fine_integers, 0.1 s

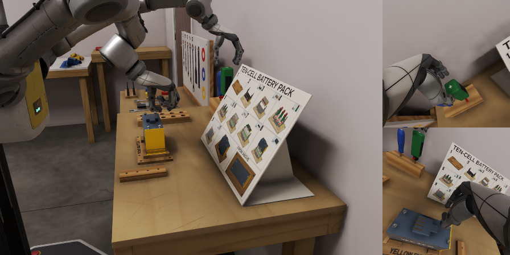R 520 -107 144, 9 12 -99, 99 -13 8, 5, tips 17 35 122, 18 66 124, 7 46 80, -11 43 71. L 798 111 250, 1 0 -100, -100 0 -1, 57, tips 13 -14 134, 25 -87 136, 6 -88 135, -11 -88 131. Base. Camera 419 -1038 448, 18 91 -36, 98 -21 -2
52032,-10666,14380,-23307,-20561,-2273,473,1720,3548,12206,1840,6637,12367,663,4645,8010,-1065,4347,7112,79826,11110,24986,-22149,22211,-89,5683,1267,-1444,13379,2466,-8733,13558,605,-8761,13537,-1140,-8821,13136,0,0,0

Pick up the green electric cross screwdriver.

52700,-13337,13935,-21346,-20974,-3167,498,1695,3508,12202,1845,6624,12353,655,4669,8048,-1066,4347,7122,79864,11088,24948,-22162,22217,-103,5677,1282,-1436,13381,2469,-8714,13556,610,-8759,13531,-1144,-8802,13134,-19,6,2
